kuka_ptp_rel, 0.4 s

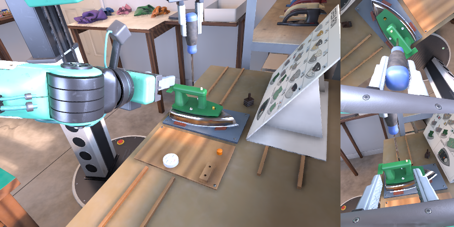R joints -36 62 15 111 133 -56 89, 403 -367 1032, 32 88 -35, 94 -34 -1, 52. L joints 86 -9 -95 84 -93 85 24, 463 -204 1086, -1 0 -100, -93 -37 1, 29. Torso joints 799. Base. Camera 528 -794 1254, -20 79 -58, 98 17 -11

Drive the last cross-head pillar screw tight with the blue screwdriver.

R: PTP_REL {A1 -0.02, A2 -0.03, A3 0.04, A4 -0.05, A5 0.03, A6 -0.07, A7 -0.04}
L: PTP_REL {A1 -0.97, A2 3.13, A3 -0.04, A4 2.13, A5 -1.13, A6 -0.03, A7 46.95}
L: GRIP(17.9)
